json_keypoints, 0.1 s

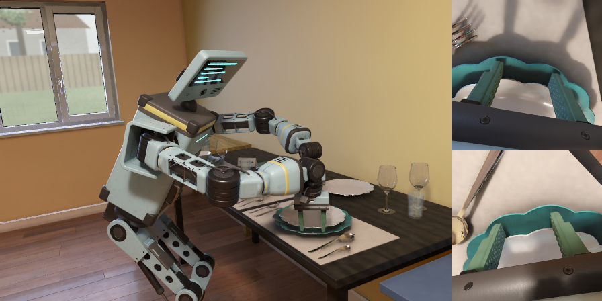R 605 -222 43, 2 6 -100, -100 3 -2, 60. L 604 29 43, 0 -5 -100, 100 -1 0, 59. Base. Camera 590 -1390 566, -22 95 -21, 98 21 -7
{"right": {"points": [602.3, -228.9, 163.1, 644.3, -222.9, 44.0, 564.7, -220.6, 42.7]}, "left": {"points": [604.5, 34.5, 162.5, 643.7, 28.4, 42.6, 564.5, 29.4, 42.7]}, "base": [0.0, 0.0, 0.000]}

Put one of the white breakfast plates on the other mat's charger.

{"right": {"points": [600.8, -230.6, 166.0, 641.8, -221.6, 46.9, 563.5, -220.7, 45.8]}, "left": {"points": [601.9, 37.0, 165.3, 641.7, 28.5, 45.9, 563.7, 28.8, 45.3]}, "base": [0.0, 0.2, 0.000]}
